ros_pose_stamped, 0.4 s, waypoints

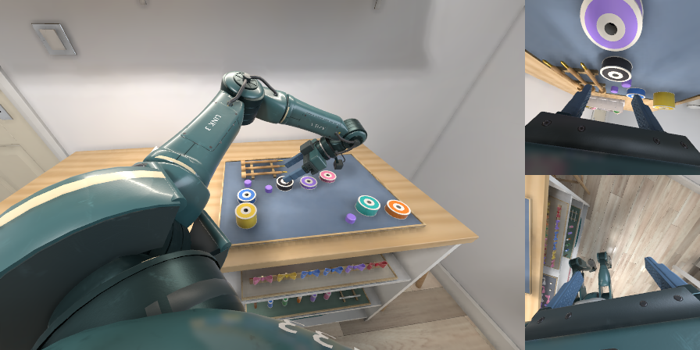R 380 -295 1107, 0 0 -100, 0 -100 0, 110. L 453 358 852, -46 57 -68, -78 -63 0, 72. Base. Head 49 37. Camera 87 65 1184, 53 60 -60, 75 -66 0
right_pose: {position: {x: 0.3795, y: -0.2952, z: 1.1067}, orientation: {x: 1.000, y: -0.001, z: 0.000, w: 0.000}}
right_gripper: {position: 0.1100}
left_pose: {position: {x: 0.4534, y: 0.3582, z: 0.8521}, orientation: {x: -0.827, y: 0.393, z: 0.363, w: 0.175}}
left_gripper: {position: 0.0717}
base: {forward: 0.0000, left: 0.0000, turn_left: 0.000}
head: {pan: 0.852, tilt: 0.646}

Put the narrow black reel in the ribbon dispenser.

right_pose: {position: {x: 0.3794, y: -0.2951, z: 1.1067}, orientation: {x: 1.000, y: -0.001, z: 0.000, w: 0.000}}
left_pose: {position: {x: 0.4559, y: 0.3575, z: 0.8052}, orientation: {x: -0.826, y: 0.394, z: 0.365, w: 0.171}}
base: {forward: -0.0001, left: -0.0001, turn_left: 0.000}
